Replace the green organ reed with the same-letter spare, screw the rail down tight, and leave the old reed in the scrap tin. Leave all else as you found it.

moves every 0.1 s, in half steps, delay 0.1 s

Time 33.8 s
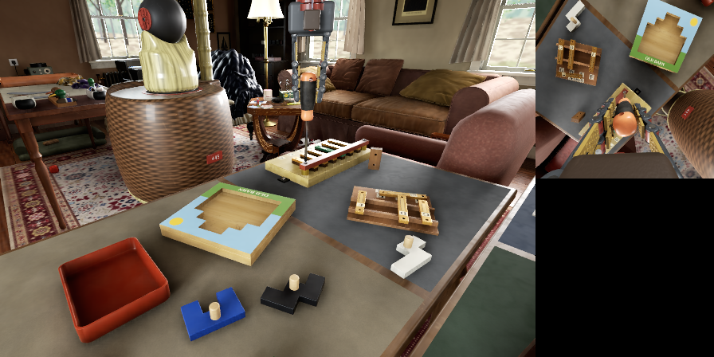C525 R520525424500600501400500498035e454388466

R501512499497372500500
R501512501496372498500
R500512503496372498500
R500512503497372497500
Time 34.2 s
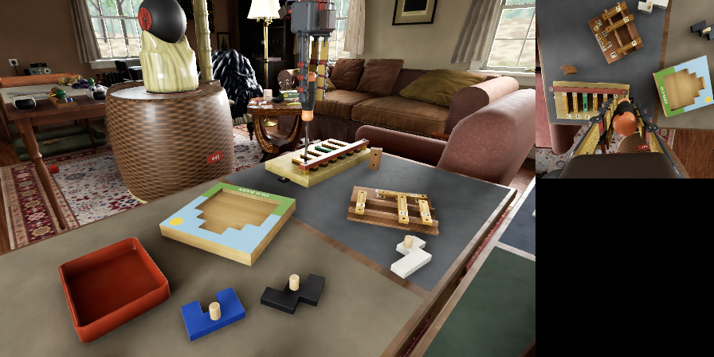C525 R522525424499600501439500421035e455388466

R500512503499374499500
R498512504499374499500
R497512506497372497500
R495512507497372497500
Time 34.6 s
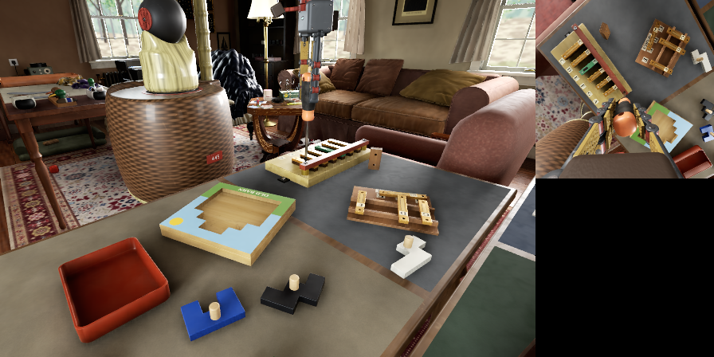C525 R522525425499600501523501403035e456388466

R494512505497372497500
R494512505497372497500
R493512504499372499500
R491512503499372499500
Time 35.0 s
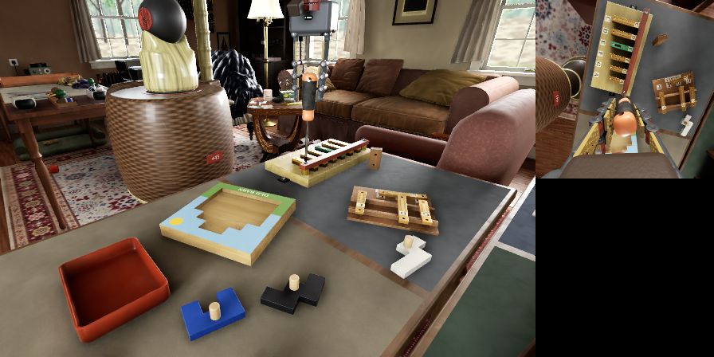C525 R522525426499600500591501458035e455388467

R491512503499374499500
R490512501497374497500
R490510501497380497500
R492500500499422499500
